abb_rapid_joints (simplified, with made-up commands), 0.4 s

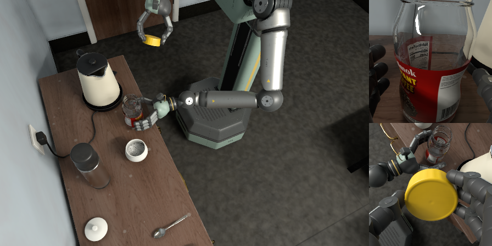R joints 145 5 -121 114 -30 8 -126, 497 132 322, 40 41 -82, 85 -50 17, 59, tips 0 -37 145, 23 27 146, 0 39 147, -23 33 147. L joints 14 48 -58 100 42 -14 131, 640 254 59, 99 -12 -5, -12 -99 -2, 105, tips 0 63 145, 23 -61 147, 0 -60 147, -23 -61 147. Torso joints 712. Camera 749 860 1009, -26 -44 -86, -90 42 5
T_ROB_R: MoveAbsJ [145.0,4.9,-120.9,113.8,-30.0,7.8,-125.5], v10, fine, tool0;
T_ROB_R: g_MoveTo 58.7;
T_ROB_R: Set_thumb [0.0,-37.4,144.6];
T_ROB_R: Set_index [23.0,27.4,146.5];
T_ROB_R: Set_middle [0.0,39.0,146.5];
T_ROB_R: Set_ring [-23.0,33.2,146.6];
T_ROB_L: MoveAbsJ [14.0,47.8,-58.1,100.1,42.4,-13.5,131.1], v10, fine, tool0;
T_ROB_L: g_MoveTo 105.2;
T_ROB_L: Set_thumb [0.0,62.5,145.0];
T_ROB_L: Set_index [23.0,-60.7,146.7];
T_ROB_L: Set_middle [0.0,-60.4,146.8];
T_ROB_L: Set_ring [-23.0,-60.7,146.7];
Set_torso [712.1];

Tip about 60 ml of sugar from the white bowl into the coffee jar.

T_ROB_R: MoveAbsJ [144.9,4.9,-121.0,113.7,-29.9,7.8,-125.6], v10, fine, tool0;
T_ROB_R: g_MoveTo 44.0;
T_ROB_R: Set_thumb [0.0,-12.7,138.8];
T_ROB_R: Set_index [23.0,14.4,143.4];
T_ROB_R: Set_middle [0.0,25.4,144.7];
T_ROB_R: Set_ring [-23.0,19.1,144.2];
T_ROB_L: MoveAbsJ [7.6,59.9,-58.9,114.2,45.9,-18.3,131.5], v200, fine, tool0;
T_ROB_L: g_MoveTo 110.2;
T_ROB_L: Set_thumb [0.0,64.7,145.0];
T_ROB_L: Set_index [23.0,-64.1,146.7];
T_ROB_L: Set_middle [0.0,-63.4,146.8];
T_ROB_L: Set_ring [-23.0,-62.7,146.7];
